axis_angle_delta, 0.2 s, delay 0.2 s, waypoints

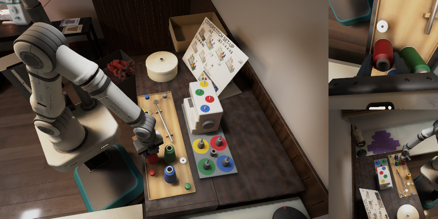R 358 268 952, 0 0 -100, 13 99 0, 45. Base. Camera 721 135 1762, -52 31 -80, 57 82 -5

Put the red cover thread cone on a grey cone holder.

position: 0.0 0.0 2.1; rotation: 0.13 -0.10 0.99 0.5; gripper: 3.9
base: 0.0 0.0 0.0
